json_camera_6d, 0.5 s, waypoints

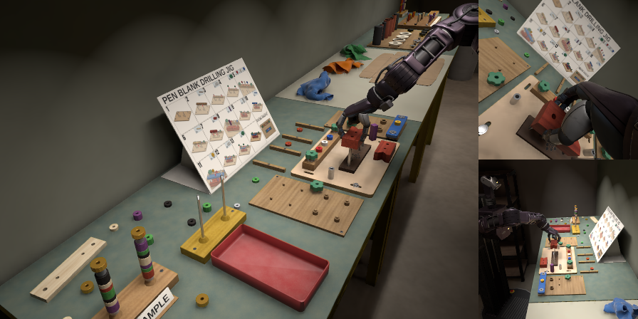R 319 -67 1034, 4 86 50, -84 -24 49, 41, tips 12 11 105, 20 65 105, 5 65 105, -8 35 48, -18 34 43. Base. Camera 588, -5 -86 -51
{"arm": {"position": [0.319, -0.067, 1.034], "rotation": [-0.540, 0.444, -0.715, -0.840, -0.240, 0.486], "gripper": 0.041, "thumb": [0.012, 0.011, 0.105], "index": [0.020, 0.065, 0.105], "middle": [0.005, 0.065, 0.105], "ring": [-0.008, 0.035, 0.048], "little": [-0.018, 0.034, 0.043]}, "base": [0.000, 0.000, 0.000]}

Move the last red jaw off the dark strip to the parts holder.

{"arm": {"position": [0.331, -0.120, 0.985], "rotation": [-0.540, 0.445, -0.714, -0.840, -0.240, 0.486], "gripper": 0.026, "thumb": [0.015, 0.039, 0.098], "index": [0.019, 0.052, 0.103], "middle": [0.005, 0.051, 0.101], "ring": [-0.009, 0.036, 0.047], "little": [-0.018, 0.035, 0.043]}, "base": [0.000, 0.000, 0.000]}
